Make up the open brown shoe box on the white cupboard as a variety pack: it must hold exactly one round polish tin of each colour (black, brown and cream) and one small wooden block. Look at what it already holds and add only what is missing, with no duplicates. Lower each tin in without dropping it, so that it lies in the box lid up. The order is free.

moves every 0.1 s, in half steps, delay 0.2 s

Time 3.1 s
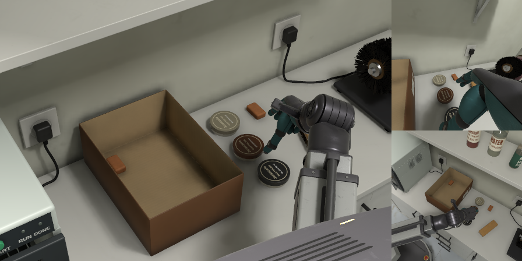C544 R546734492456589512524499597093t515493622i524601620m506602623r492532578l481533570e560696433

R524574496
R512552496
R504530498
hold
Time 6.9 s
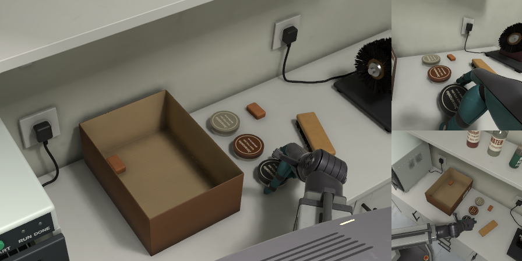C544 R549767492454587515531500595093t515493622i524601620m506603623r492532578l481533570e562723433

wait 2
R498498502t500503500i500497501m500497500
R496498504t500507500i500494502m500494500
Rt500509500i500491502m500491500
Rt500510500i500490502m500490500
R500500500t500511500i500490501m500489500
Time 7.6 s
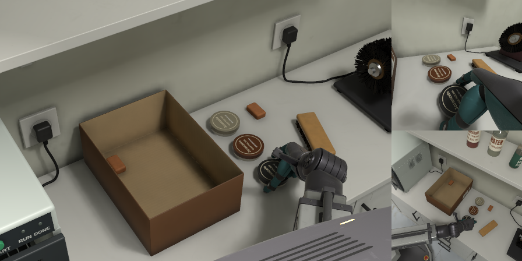C544 R549767492454587515531500595087t515496622i524598621m506599623r492532578l481533570e562723433

Rt500501500i500494501m500501500l501500500
Rt500507501i499493501m499500500r500499498l501499498
Rt501515500i499491501m500497500r500499496l501499496
R498496502t501518500i499490501m500494500r500499496l502499496
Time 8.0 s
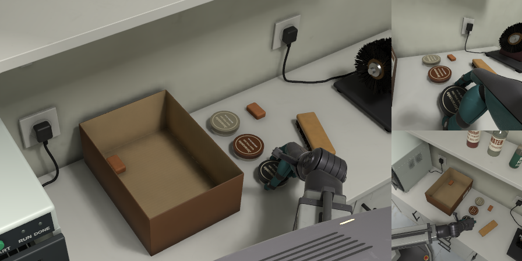C544 R549767492454587515531500595073t515502622i524589623m506591623r492532578l482533570e562723433

R500480502t501519499i499488501m500493500r500499496l502500496
R498458502500498500500i499487500m500493499r500499496l502500496
R490432500500488500500r500499496l501499496
R480412500500476500500m500494499r500499496l500499496
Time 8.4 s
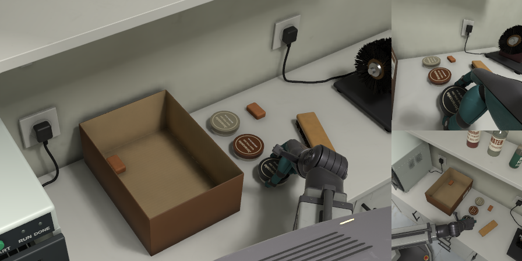C544 R549764492454587515530500595070t514504622i524589623m506589623r492530573l483532565e562721433

R470412496500468500500t503519499m500495500r500499496l500499496
R464420493500464500500r500499496
R458430491500462500500r500499496l501500498
R454438489500462502500r500500496l500501498
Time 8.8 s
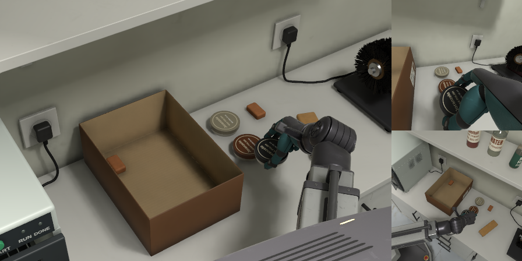C544 R544746491452588506512500599069t515504622i524588622m506588623r492529569l483530559e563707435

R452448487500462502500
R450456485500462502500
R446462483498462502500r500500497
R442470481498462500500
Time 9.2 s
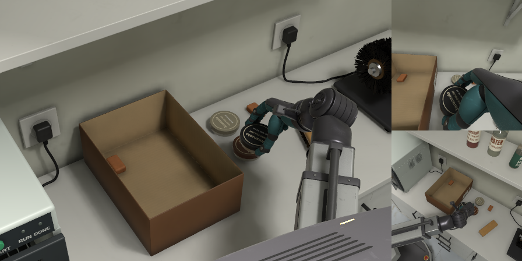C544 R534733488453588492484500599069t515504622i524588622m506588623r492529565l483531557e562696440

R440478479500462500500
R436488479500462502500
R434498477500462502500
R432508475500462502500
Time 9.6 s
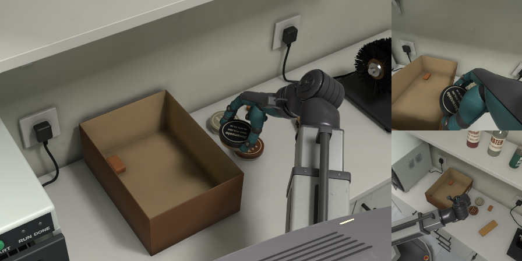C544 R522726483457588479457500590069t515504622i524588622m506588623r492528564l483531556e556690445

R432520475498462500500
R432530475498464500500
R440532477500470502500
R454530481500478502500
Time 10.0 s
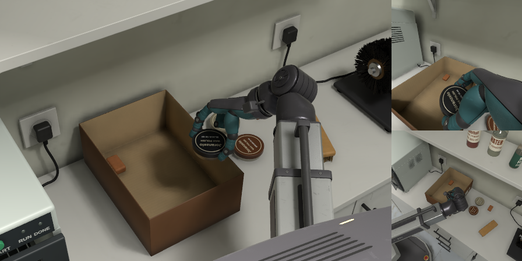C544 R508729477465588468433501574069t515504622i524588622m506588623r492528564l483531556e547691449

R474518492500488500500
hold
R498502500
hold
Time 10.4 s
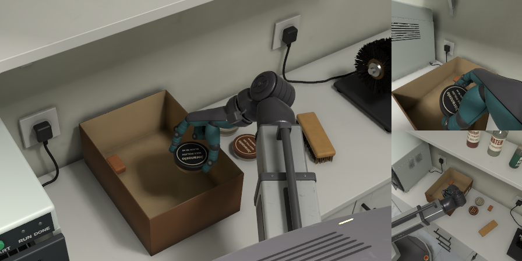C544 R500734473469588463423500564069t515504622i524588622m506588623r492528564l483531556e539696451

hold
R500500502
hold
R502500502
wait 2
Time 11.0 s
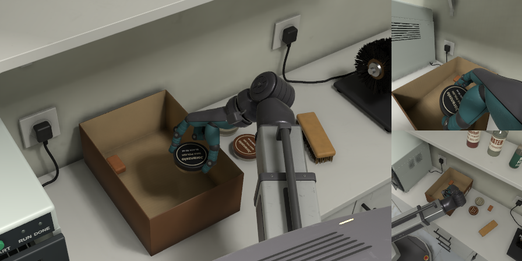C544 R500734473469588463423500564069t515504622i524588622m506588623r492528564l483531556e539696451

hold
R484512494498494500500
R468528488498488502500
R458542483500490502500
R454554479500494500500
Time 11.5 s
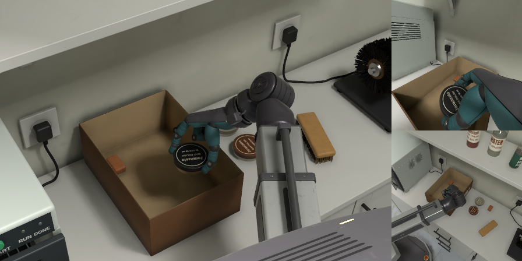C544 R499735472470587462422500563069t515504622i524588622m506588623r492528564l483531556e538697452

R450566477
R450572477
R458570479
R468564484
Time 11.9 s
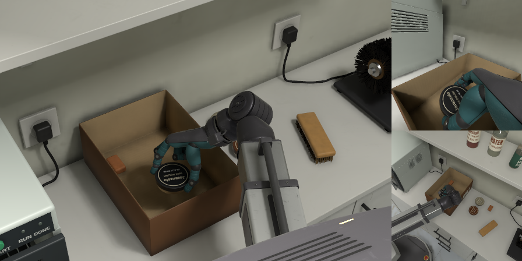C544 R489747468471587460419500558069t515504622i524588622m506588623r492528564l483531556e530707449

R478554490
R488540496
R494526500
R498518500
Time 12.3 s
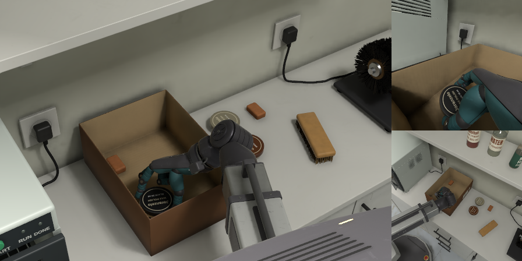C544 R481762464471587460419500558069t515504622i524588622m506588623r492528564l483531556e524719445

hold
hold
R500502502t500514499i499491501m500496500r500500499
Rt500505500i500497500m500499500
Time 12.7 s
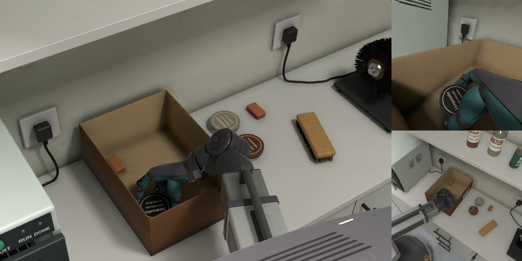C544 R480766463471587460419500558069t516504622i524588622m506588623r492528564l483531556e524722445

Rt500499500i500500499m500501500r499500500
Ri499500500r499500500
Rt500499500i500501500m500501500r500500499
Rt500499500m500501500r500500499
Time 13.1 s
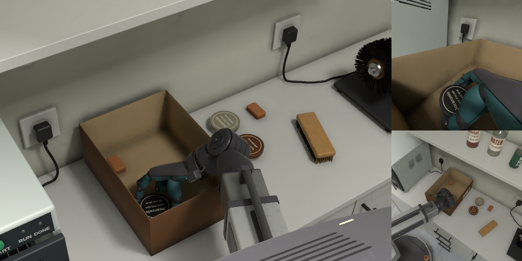C544 R480766463472587460419500558071t516503622i525590622m506589623r492528564l483531556e524722445

Rt500497500i500502500m500504500
Rt499493500i500506499m500508500r500500503l500500502
Rt499492499i500509498m500512499l500500507
Rt499496500i500506499m500511500r499501509l500500510
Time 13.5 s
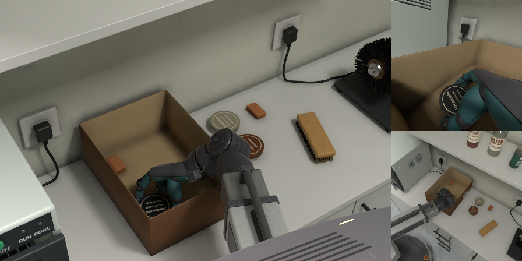C544 R480766463471587460419500559075t516501622i524591622m506590623r492528564l483531556e524722445

Rt500501500m500503500r499501506l500500505
Rt500502500i499500500m500498500l500501507
Ri499499500r500501503l500501506
Rr500501503
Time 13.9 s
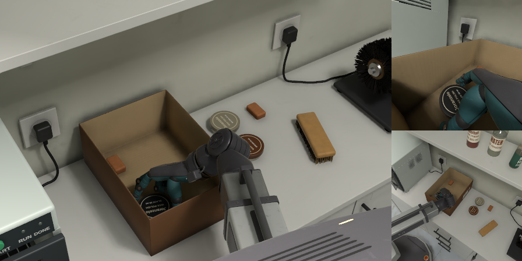C544 R480766463471587460419500559091t515495622i524599620m506602623r492529573l482531564e524722445

Rr500501503
Rr500501502l500501502
hold
hold
hold
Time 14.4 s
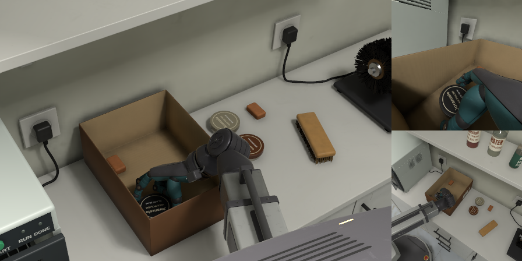C544 R480766463471587460419500559088t515496622i523598621m506599623r491531578l482532571e524722445

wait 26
R500478500
R502454504
R512436518
R522426534t500501500i500499501m500498500
R531422548t500498500i500502500m500502500
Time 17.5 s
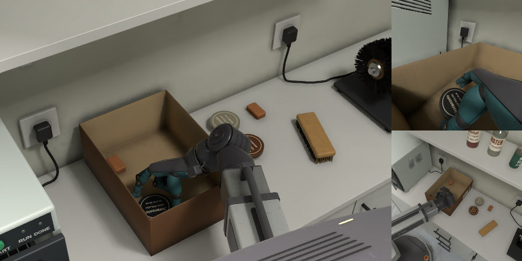C544 R481761464472587460419500559088t515496622i523598620m506599623r491531578l482532571e524718445

R539424557500502500500t500497500i500503499m500503500
R543430561500514502500
R545438561500526502500t500498500
R545448557498532502500
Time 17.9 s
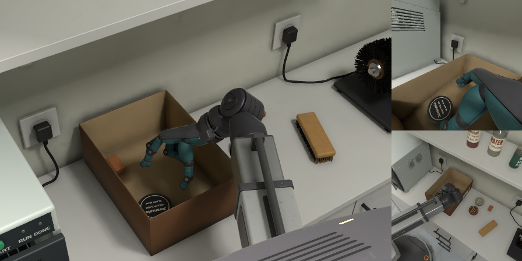C544 R487744473471587461419500559091t515495622i524600620m506601623r491531578l482532571e529704454

R543460555498534502500
R541470551500536502500
R539478549500536502500
R539486549500536502500
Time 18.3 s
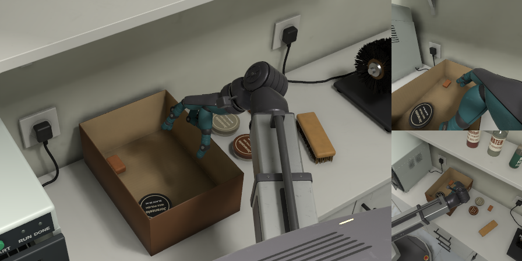C544 R497732486462587468435500576093t515493622i523601620m506602623r491531578l482532571e538694459

R539494549500536500500
R537500547500536500500
R535508547500536502500
R533516546500536502500
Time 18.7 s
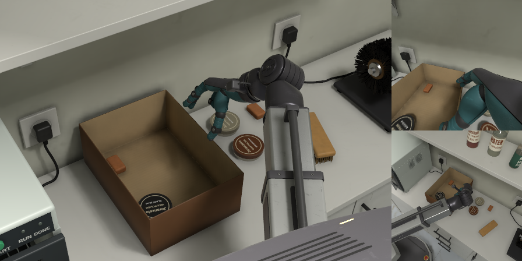C544 R506728497453586479458499591093t515493622i523601620m506602623r491531578l482532571e544692459

R531520546500536500500
R529526544500536500500
R529534544500536500500
R529540544500536500500
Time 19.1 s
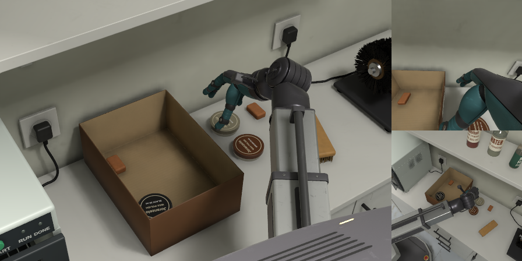C544 R514731508448585492484500599093t515493622i523601620m506602623r491531578l482532571e546694460

R527546546502536500500
R525554548500536500500
R523560550500536500500
R521566550500532500500
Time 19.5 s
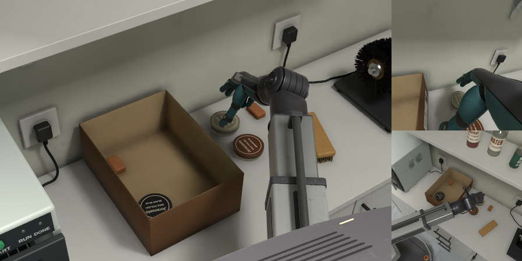C544 R521739518447585506511500599093t515493622i523601620m506602623r491531578l482532571e546701462

R517570548500526500500
R511558536500514500500
R504540522
R500522508502502498500
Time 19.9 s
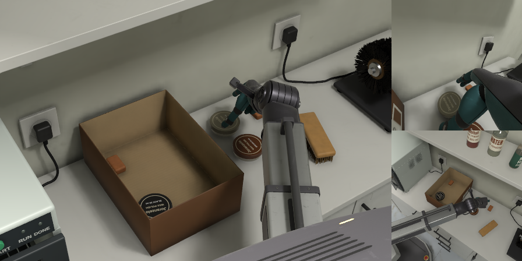C544 R526753530449584518534501594093t515493622i523601620m506602623r491531578l482532571e544712468

hold
hold
hold
hold
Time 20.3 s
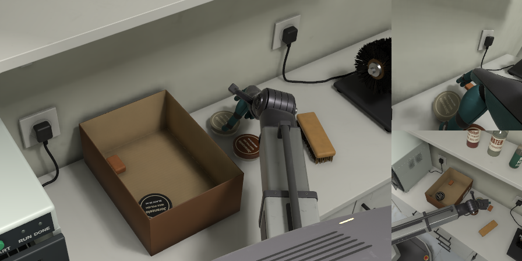C544 R526758532450584520536499593093t515493622i523601620m506602623r491531578l482532571e544717470

R494514502498500500500
R490526504t500502500i500499500m500498500
R486534504t500505500i500495501m500494500
R484536506t500508500i500492502
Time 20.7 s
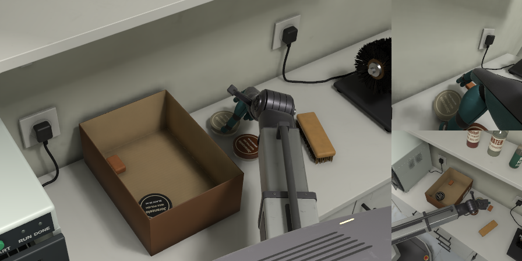C544 R526760532450584519536500593093t515493622i523601620m506602623r491531578l482532571e544718470

R484526506t500505500m500494500
R486516504t500505500i500495501m500494500
R492508502t500501500i500496501m500499500
R496502502t500505500i500490501m500498500r500500498l501500499
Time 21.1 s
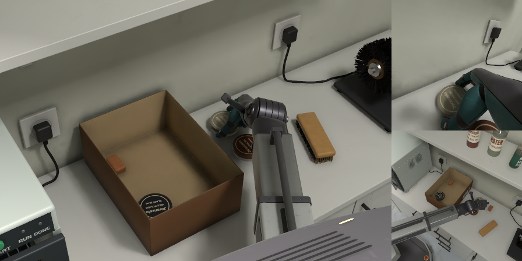C544 R523766533450584519536500593079t515500622i523594622m506595623r491531578l482532571e541723472

Rt500512500i500487501m500495500r500499496l501499496
Rt501518500i499486501m500491500r500499496l502499496
Rt501518500i499489501r500499496l502499496
Rt501519499i499487500m500494500r500499496l502500496
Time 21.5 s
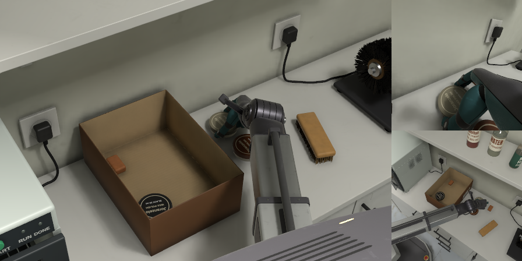C544 R522767534450584519536500593072t515502622i524588623m506590623r492531576l482532568e540724472

Ri499486500m500495500r500499496l501499496
Rr500499496l501499496
Rr500499496l501499496
Rr500499496
